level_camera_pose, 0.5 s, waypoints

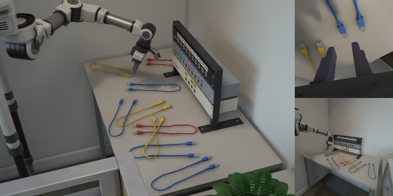R -102 1011 1660, -33 94 8, -25 0 -97, 28. Base. Camera 1111, -2 58 81, 100 4 0
R474753665467594508475500403028 B500500500

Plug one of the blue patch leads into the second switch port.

R475756665466594504487500401028
